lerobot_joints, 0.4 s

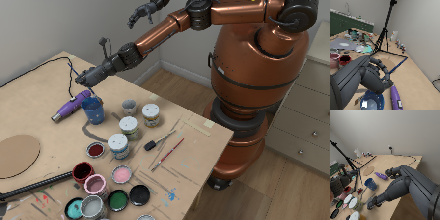R joints 13 38 -2 124 -48 -45 83, 526 -119 312, 30 89 -35, 91 -38 -18, 81, tips 13 -10 103, 18 89 104, 3 90 105, -11 90 102. L joints -29 108 -92 58 158 17 2, 790 114 237, 76 -49 -42, -51 -86 8, 0, tips 15 -29 90, 17 -41 91, 6 -38 52, -9 -36 47. Torso joints 246. Camera 599 828 784, -13 -67 -74, -98 19 0
{"right_j1.pos": 13.5, "right_j2.pos": 37.7, "right_j3.pos": -2.3, "right_j4.pos": 124.1, "right_j5.pos": -47.8, "right_j6.pos": -45.3, "right_j7.pos": 82.9, "right_grip.pos": 100, "right_thumb_x.pos": 12.5, "right_thumb_y.pos": -10.3, "right_thumb_z.pos": 103.3, "right_index_x.pos": 17.8, "right_index_y.pos": 89.0, "right_index_z.pos": 104.3, "right_middle_x.pos": 3.3, "right_middle_y.pos": 89.6, "right_middle_z.pos": 105.3, "right_ring_x.pos": -10.6, "right_ring_y.pos": 89.9, "right_ring_z.pos": 102.2, "left_j1.pos": -29.2, "left_j2.pos": 108.2, "left_j3.pos": -91.8, "left_j4.pos": 57.7, "left_j5.pos": 158.0, "left_j6.pos": 17.4, "left_j7.pos": 2.1, "left_grip.pos": 0, "left_thumb_x.pos": 14.9, "left_thumb_y.pos": -28.9, "left_thumb_z.pos": 89.8, "left_index_x.pos": 17.2, "left_index_y.pos": -41.1, "left_index_z.pos": 91.1, "left_middle_x.pos": 5.6, "left_middle_y.pos": -37.6, "left_middle_z.pos": 52.4, "left_ring_x.pos": -8.6, "left_ring_y.pos": -35.8, "left_ring_z.pos": 46.9, "t1.pos": 246.1}

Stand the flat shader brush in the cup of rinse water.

{"right_j1.pos": 13.5, "right_j2.pos": 37.7, "right_j3.pos": -2.3, "right_j4.pos": 124.1, "right_j5.pos": -47.8, "right_j6.pos": -45.3, "right_j7.pos": 82.9, "right_grip.pos": 100, "right_thumb_x.pos": 12.5, "right_thumb_y.pos": -10.3, "right_thumb_z.pos": 103.3, "right_index_x.pos": 17.8, "right_index_y.pos": 89.0, "right_index_z.pos": 104.3, "right_middle_x.pos": 3.3, "right_middle_y.pos": 89.6, "right_middle_z.pos": 105.3, "right_ring_x.pos": -10.6, "right_ring_y.pos": 89.9, "right_ring_z.pos": 102.2, "left_j1.pos": -26.0, "left_j2.pos": 110.9, "left_j3.pos": -97.9, "left_j4.pos": 51.1, "left_j5.pos": 165.0, "left_j6.pos": 16.1, "left_j7.pos": 1.5, "left_grip.pos": 0, "left_thumb_x.pos": 15.1, "left_thumb_y.pos": -32.9, "left_thumb_z.pos": 87.9, "left_index_x.pos": 16.9, "left_index_y.pos": -37.0, "left_index_z.pos": 88.1, "left_middle_x.pos": 5.5, "left_middle_y.pos": -37.6, "left_middle_z.pos": 52.2, "left_ring_x.pos": -8.5, "left_ring_y.pos": -35.5, "left_ring_z.pos": 47.6, "t1.pos": 246.1}
